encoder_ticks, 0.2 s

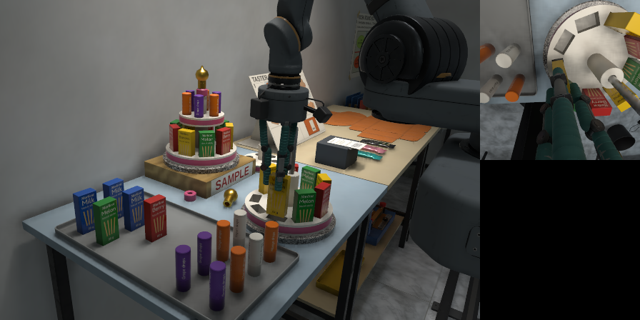R joints -5 28 29 136 -4 17 -70, 459 -88 131, 0 0 -100, 68 -73 0, 26. Torso joints 792. Base. Camera 103 573 447, 53 -77 -34, -82 -58 4
1988,2368,2379,3596,2000,2244,1246,26,792,0,0,2048

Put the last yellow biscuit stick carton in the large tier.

1988,2370,2391,3597,2004,2229,1248,22,792,0,0,2048
